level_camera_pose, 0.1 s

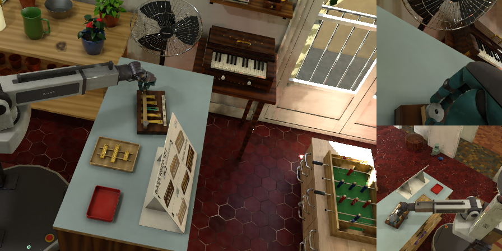R -13 1514 1528, 0 100 -2, 53 1 85, 20, tips 16 30 121, 24 65 123, 5 65 123, -8 28 65, -17 31 57. Base. Camera 1584, 11 75 65, 99 -14 0
R497878632500600498553501585020t500500500i500500500m500500500r500500500l500500500 B500500500

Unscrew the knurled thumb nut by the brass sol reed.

R497878632500600500507500600005t499516495i499491498m500491497r500501498l501500500
